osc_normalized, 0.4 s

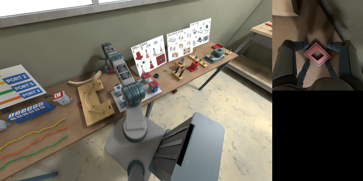R 647 -381 837, 0 0 -100, -33 -94 0, 84, tips 0 -52 157, 51 0 158, 0 51 157, -51 0 157. Base. Head -55 55. Camera -19 104 1545, 33 -47 -82, -82 -57 0

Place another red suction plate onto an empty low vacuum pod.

[0.000, 0.000, 0.000, 0.000, 0.000, 0.000, 0.12, 0.000, 0.058, 0.000, -0.061, 0.000, -0.007, 0.000, -0.050, -0.007, 0.059, 0.000, -0.008, 0.000, 0.000, 0.000, 0.000, 0.000]
